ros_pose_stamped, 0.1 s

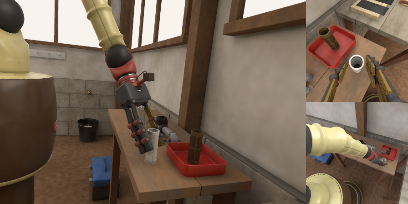R 509 -276 61, 36 -46 -81, -79 -61 1, 54. Camera 364 -792 270, 25 95 -17, 97 -24 10
pose: {position: {x: 0.5094, y: -0.2757, z: 0.0607}, orientation: {x: 0.855, y: -0.417, z: 0.276, w: 0.137}}
gripper: {position: 0.0538}

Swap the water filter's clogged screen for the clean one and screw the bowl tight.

pose: {position: {x: 0.5093, y: -0.2758, z: 0.0604}, orientation: {x: 0.855, y: -0.417, z: 0.276, w: 0.138}}
gripper: {position: 0.0198}
